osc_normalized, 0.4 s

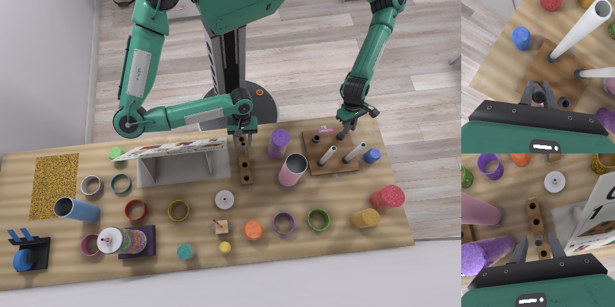R 450 -161 949, 35 -14 -93, -36 -93 0, 43. L 559 273 904, 40 2 -91, 6 -100 1, 20. Base. Camera 811 -320 1975, -31 9 -95, 40 92 -4

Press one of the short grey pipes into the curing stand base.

[0.000, 0.000, 0.000, 0.000, 0.000, 0.000, 0.21, 0.000, 0.001, -0.097, 0.000, 0.000, 0.000, 1.00, 0.000, 0.000, 0.000]
